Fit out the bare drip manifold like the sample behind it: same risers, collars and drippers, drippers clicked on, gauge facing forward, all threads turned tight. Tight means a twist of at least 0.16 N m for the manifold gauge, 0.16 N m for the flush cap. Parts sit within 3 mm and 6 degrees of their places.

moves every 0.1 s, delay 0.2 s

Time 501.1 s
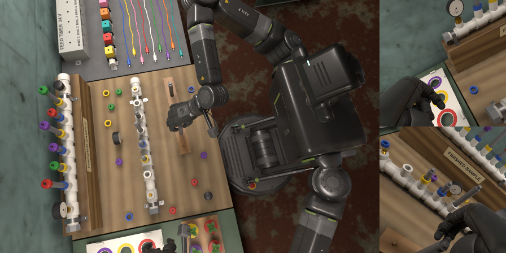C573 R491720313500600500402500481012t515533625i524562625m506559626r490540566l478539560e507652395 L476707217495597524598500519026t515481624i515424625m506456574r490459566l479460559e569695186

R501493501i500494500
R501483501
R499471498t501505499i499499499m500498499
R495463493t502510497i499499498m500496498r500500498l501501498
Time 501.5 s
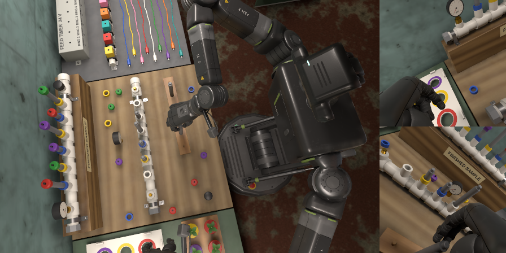C573 R491720313500600500402500481011t514532625i524557626m506559626r490540566l478539560e507652395 L476707217496597524598500519026t515481624i515424625m506456574r490459566l479460559e569695186

R489463482t502511497i499498498m500496498r500500497
R481470470l501501497e499487472
R474479460t500508498i499496499m500495498r500500497e495491461
R471487455r500500497l500500498
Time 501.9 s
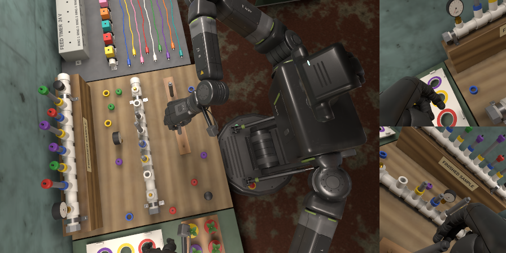C573 R489708310500600500402500481009t515534624i524558625m506558625r490540564l479540558e509647394 L476707218495597524598500519026t515481624i515424625m506456574r490459566l479460559e569695186

R471491454l500500498
R471494455t501509497i499495498m499495498r500500497l500500498
R471495456t501510497m499494498l500501498
R472497456t501511496i499495498r500500497l500501498
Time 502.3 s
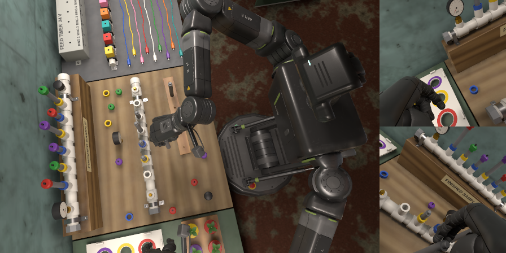C573 R477701291500600501402500481009t515534624i524557625m507558625r491540561l479540555e506646374 L476707217496597524598500519026t515481624i515424625m506456574r490459566l479460559e569695186

R477501462t501511497l500501498e500509458
R483507474r499501498l500501498
R490509487m500494497l500501498
R496506496
